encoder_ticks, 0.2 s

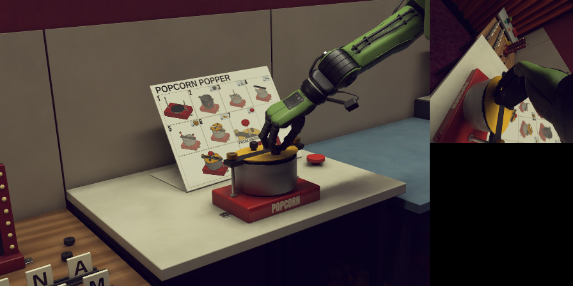R joints -42 61 127 -41 25, 344 -359 155, 22 -40 -89, 90 43 4, 13, tips 15 31 124, 24 59 125, 6 59 125, -10 43 56. Torso joints 892. Base. Camera 430 865 528, 5 -96 -28, -100 -3 -5
1572,2741,3490,1587,2335,13,15,31,124,24,59,125,6,59,125,-10,43,56,892,0,0,2048

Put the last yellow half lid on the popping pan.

1579,2718,3476,1598,2311,0,17,42,121,22,51,123,5,54,123,-10,43,56,892,0,0,2048
